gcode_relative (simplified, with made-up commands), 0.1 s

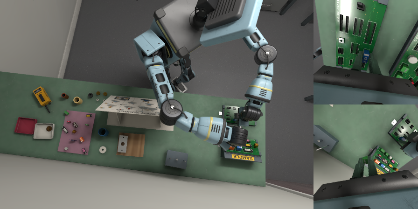R 602 -189 229, 0 -1 -100, -17 98 -1, 13. L 580 20 46, 1 1 -100, 74 -67 0, 19. Base. Camera 449 -508 1302, -19 13 -97, 57 82 0

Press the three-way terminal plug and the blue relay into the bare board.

T1 G91 G1 X-1.0 Y2.0 Z-0.1 A0.0 B0.0 C0.5 S0.0
T2 G91 G1 X0.0 Y0.0 Z3.8
